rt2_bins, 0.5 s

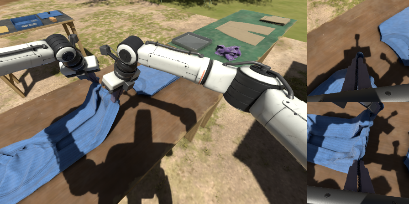R 523 164 960, 14 40 -90, 78 -61 -15, 4. L 651 288 959, 50 6 -86, 25 -96 8, 4. Base. Head 0 49. Camera 148 0 1366, 66 0 -75, 0 -100 0

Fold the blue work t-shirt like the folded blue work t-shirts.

0 94 162 170 131 137 131 255 96 165 170 114 124 123 252 128 128 128 128 128
